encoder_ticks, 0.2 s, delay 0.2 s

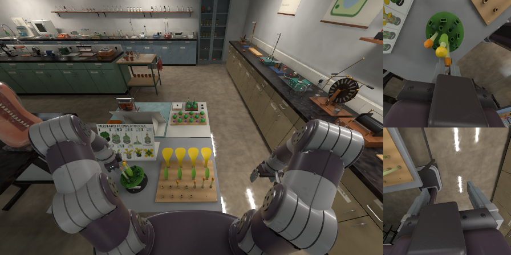R joints 36 9 39 106 0 25 -36, 315 -374 229, 0 0 -100, 0 -100 0, 94. L joints 35 24 24 101 0 31 -94, 367 407 233, 0 0 -100, -85 -53 0, 15. Torso joints 836. Base. Camera 24 0 903, 71 0 -70, 0 -100 0
2459,2155,2494,3255,2047,2337,1638,94,2451,2325,2320,3196,2049,2398,983,15,836,0,0,2048

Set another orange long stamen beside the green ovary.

2459,2155,2494,3255,2047,2337,1638,94,2451,2338,2330,3193,2049,2379,983,5,836,0,0,2048
